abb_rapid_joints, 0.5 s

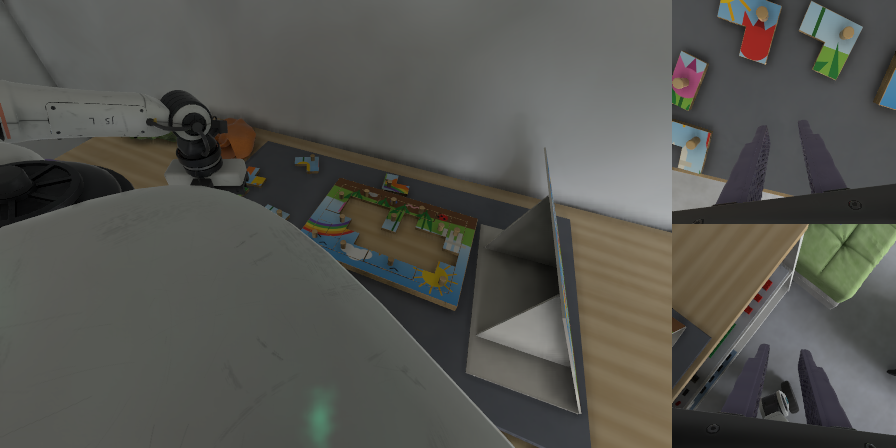R joints 102 63 -74 132 -82 108 98, 360 -271 305, 22 -12 -97, -49 -87 0, 34. L joints 82 121 -104 115 -95 69 50, 185 562 77, 0 0 -100, 82 -57 0, 34. Torso joints 384. Base. Head 55 47. Camera 116 65 572, 39 56 -73, 82 -57 0
T_ROB_R: MoveAbsJ [102.2,63.1,-73.9,132.1,-82.0,108.1,98.1], vmax, fine, tool0;
T_ROB_R: g_MoveTo 34.0;
T_ROB_L: MoveAbsJ [82.5,121.2,-104.3,115.4,-95.5,69.4,50.1], vmax, fine, tool0;
T_ROB_L: g_MoveTo 33.8;
Set_torso [383.7];
Set_base [0.0,0.0,0.0];
Set_head [55.0,46.9];

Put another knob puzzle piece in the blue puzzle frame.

T_ROB_R: MoveAbsJ [102.4,63.0,-73.8,131.9,-81.8,108.3,98.1], vmax, fine, tool0;
T_ROB_L: MoveAbsJ [82.5,134.2,-108.4,107.4,-92.2,65.6,42.6], vmax, fine, tool0;
Set_torso [381.6];
